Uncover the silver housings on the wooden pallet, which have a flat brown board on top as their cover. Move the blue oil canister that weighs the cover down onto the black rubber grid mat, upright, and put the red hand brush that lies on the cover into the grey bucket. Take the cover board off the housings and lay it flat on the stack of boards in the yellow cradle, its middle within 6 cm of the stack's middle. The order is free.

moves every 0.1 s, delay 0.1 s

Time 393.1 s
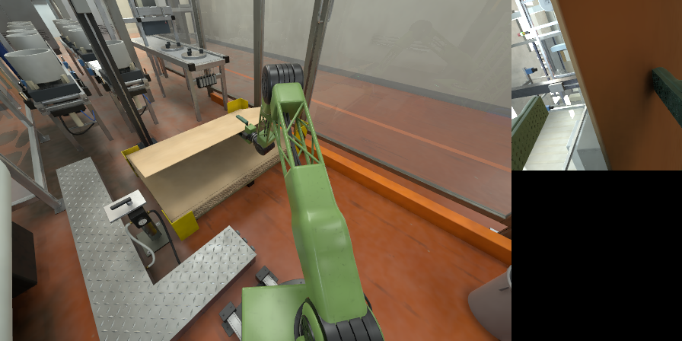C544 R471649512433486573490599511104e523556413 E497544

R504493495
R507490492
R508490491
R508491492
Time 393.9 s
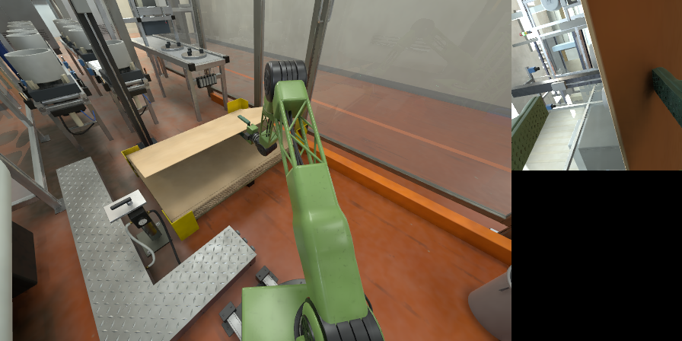C544 R475648509433485573490599511104e525553412 E497544

hold
R500501501501500501500
R499506502500500500500
R497514504498499498500
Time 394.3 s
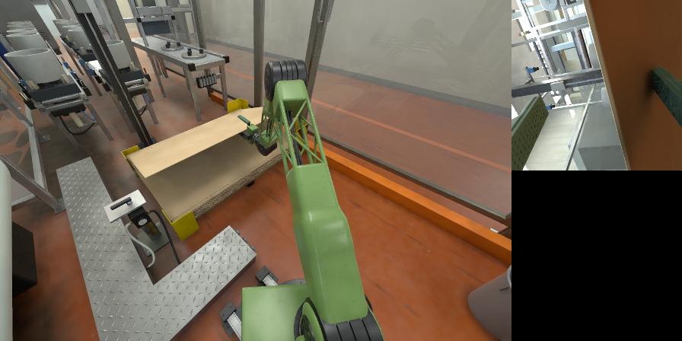C544 R475649509433487573491599510104e526553412 E497544

R496518504497499497500
R499525501496499496500
R501530498495500495500
R503537496494500494500
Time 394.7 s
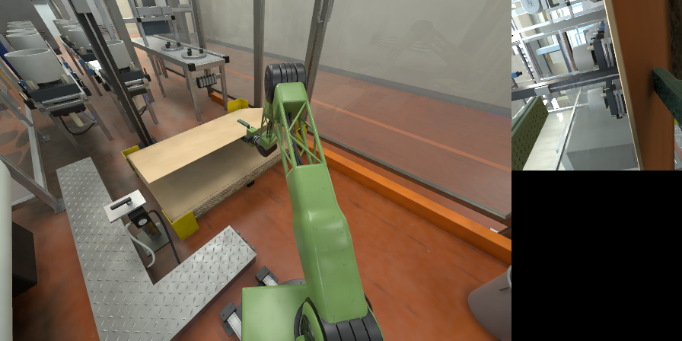C544 R474657509431496573497600503104e526556414 E497544

R503540495493500493500
R503542496492500492500
R502542497492500492500
R502543497492500493500
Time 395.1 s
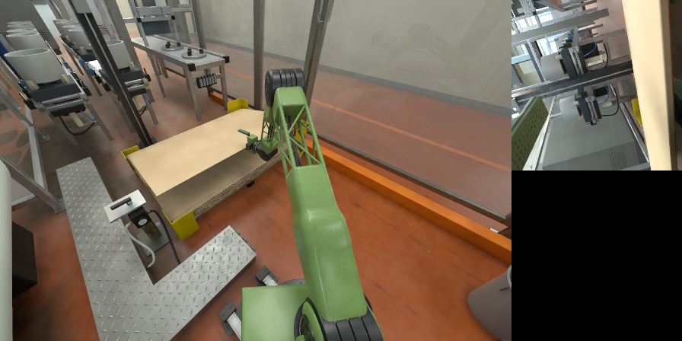C544 R476678507432517572512599488104e526562417 E497544

R502542498493500493500
R501541498493500493500
R501541498493500493500
R501536498493500494500
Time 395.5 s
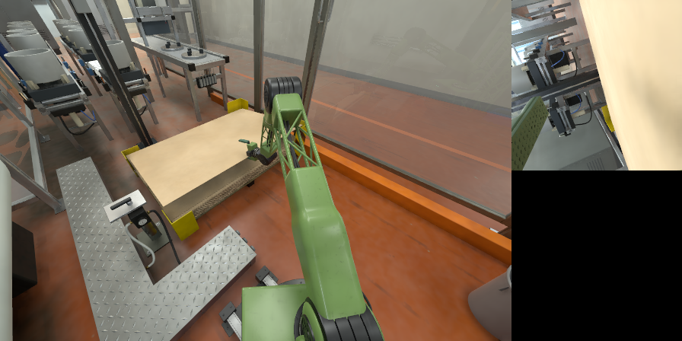C544 R477695506435530569521595478104e525569420 E497544

R501532498493500494500
R500527499494500494500
R500524499495500495500
R500519499496500496500
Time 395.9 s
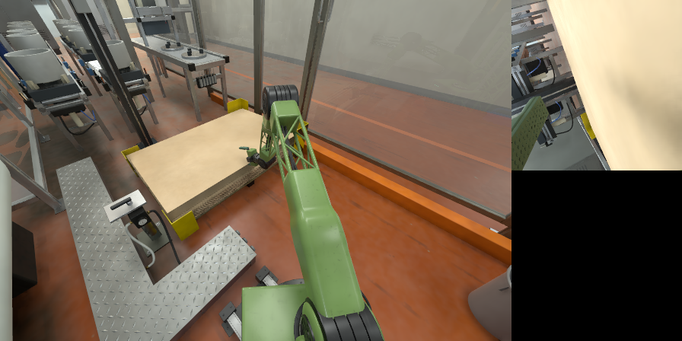C544 R478710506437540566528591471104e524576423 E497544

R500514499496500496500
R500509499497500496500
R500507499497500497500
hold
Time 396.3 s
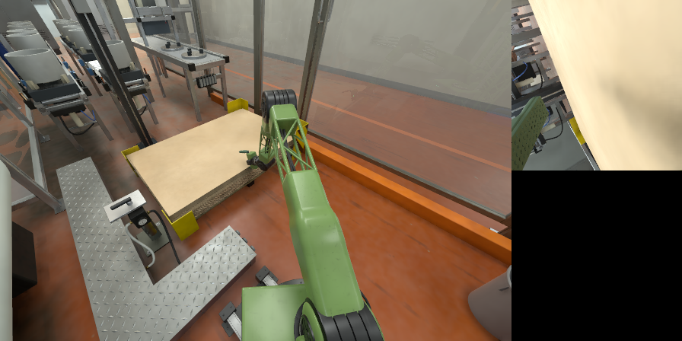C544 R478717506439545565531589467104e524580424 E497544

hold
R500498499
hold
hold
R504498495
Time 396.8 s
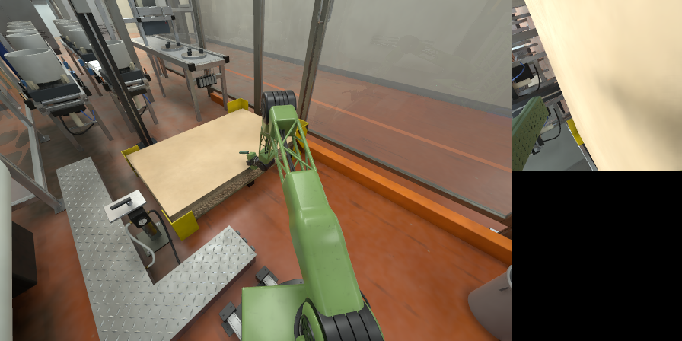C544 R478718506439546564532589466104e523581424 E497544

R508498490
R512499487
R514499486
R514499484
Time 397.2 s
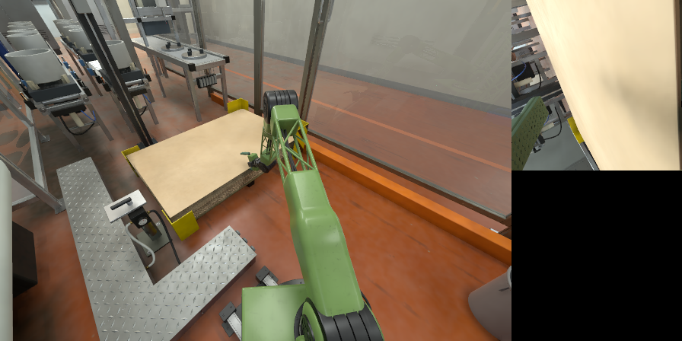C544 R481718503438545565530589467104e525581424 E497544

R515500483
R514500485
R513500487
R514499486
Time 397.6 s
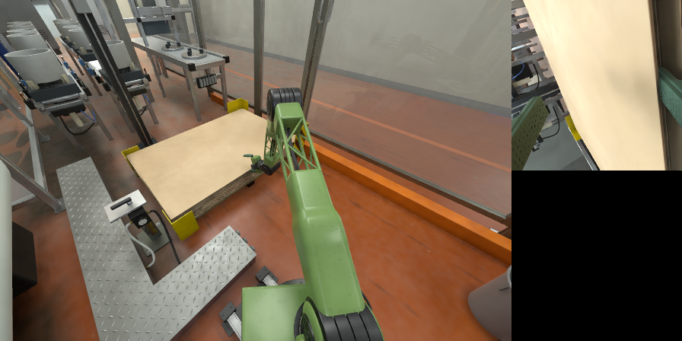C544 R486719496439546564532589466104e529578424 E497544

R513496487
R513497486
R513496486
R514495485
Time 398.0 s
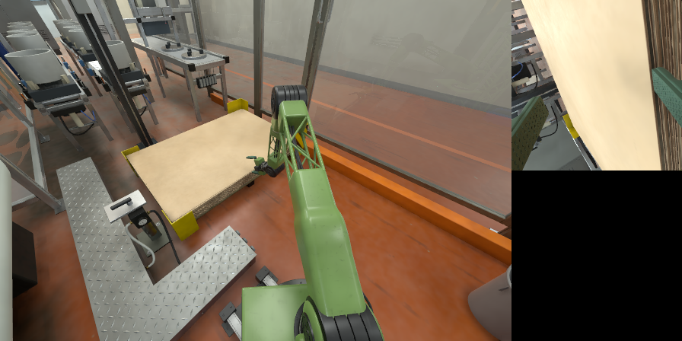C544 R493718490439547564532588466104e534575423 E497544

R514487485
R514478485
R513470486
R512468487
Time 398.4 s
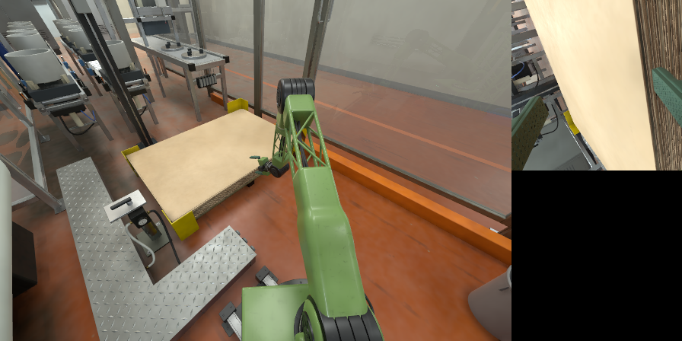C544 R499709484440548564533588465104e539565420 E497544

R511471489
R509476491
R507481493
R504486495
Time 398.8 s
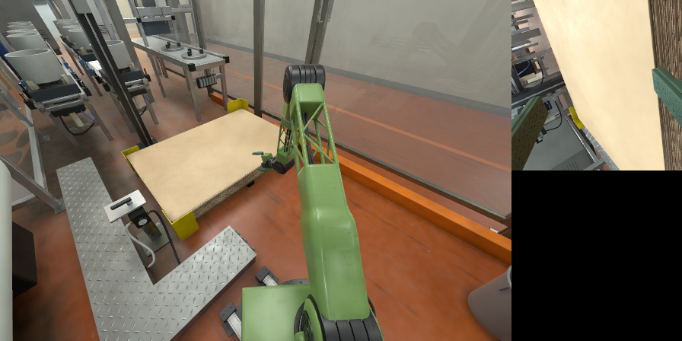C544 R503699480440548564533588465104e542557416 E497544

R503491496
R502495498
hold
hold
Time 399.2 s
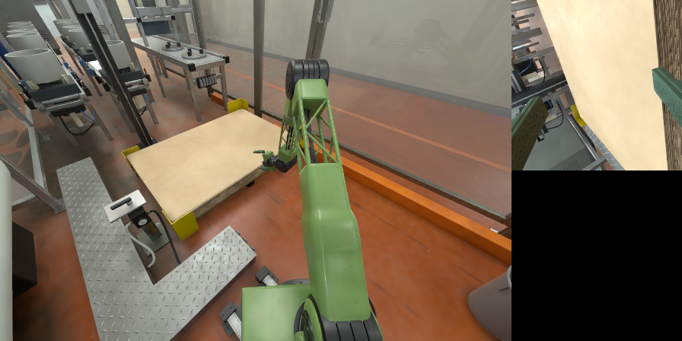C544 R504696478440548564533588465104e543552413 E497544

hold
hold
hold
R501499500
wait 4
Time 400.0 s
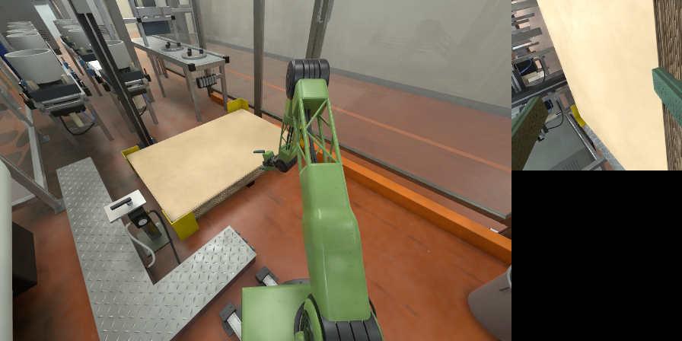C544 R504695478439548564533588465104e543552413 E497544

hold
hold
hold
hold
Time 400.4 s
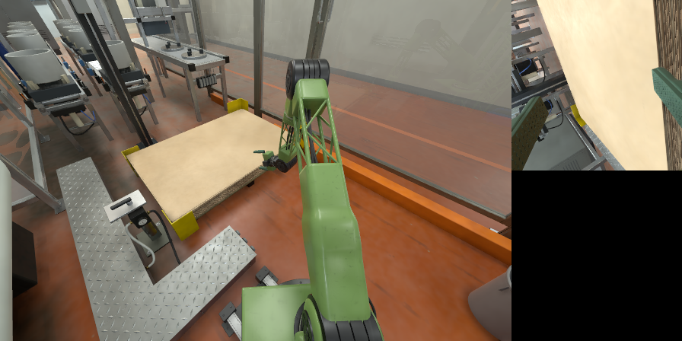C544 R504695478439548564533588465104e543552413 E497544

hold
hold
hold
hold
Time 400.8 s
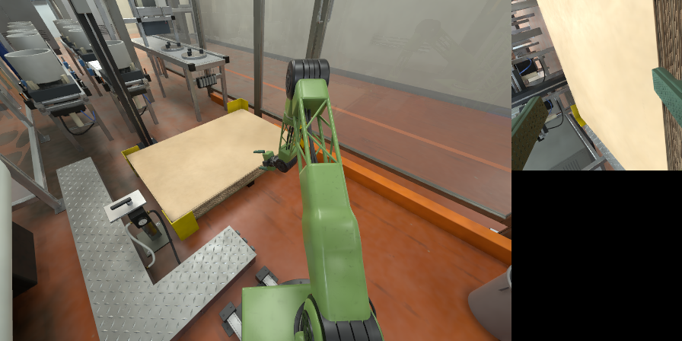C544 R504695478439548564533588465104e543552413 E497544

done
